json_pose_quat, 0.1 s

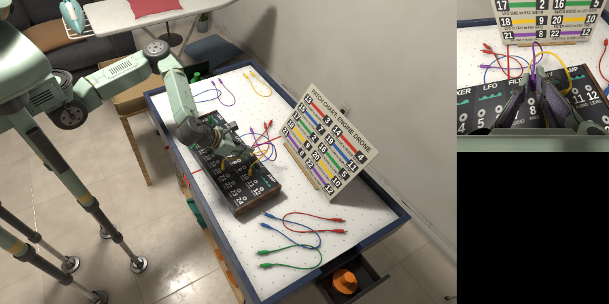R 584 -481 869, 66 -39 -65, -50 -86 1, 11. Base. Camera 54 -855 1660, 47 41 -78, 66 -75 0
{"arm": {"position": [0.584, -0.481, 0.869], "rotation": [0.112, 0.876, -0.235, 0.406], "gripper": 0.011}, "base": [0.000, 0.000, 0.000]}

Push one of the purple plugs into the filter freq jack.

{"arm": {"position": [0.585, -0.481, 0.859], "rotation": [0.112, 0.876, -0.234, 0.407], "gripper": 0.007}}
